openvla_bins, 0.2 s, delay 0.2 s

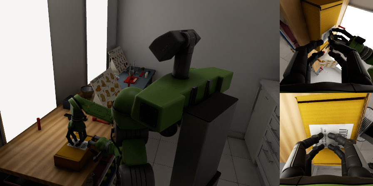R -359 279 1191, -14 90 41, 96 23 -18, 10, tips 19 -14 146, 18 11 146, -18 11 146, -18 -14 146. L -246 279 1104, -68 14 72, -49 -81 -31, 14, tips 19 15 147, 18 -15 146, -18 -15 147, -18 15 146. Base. Camera 848, 8 -91 -40

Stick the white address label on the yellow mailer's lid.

143 130 127 128 128 128 33 128 128 128 128 129 128 128 129 128 128 128 128 132 135 97 99 112 121 28 128 128 128 128 128 128 128 128 128 128 128 128 128 128 128
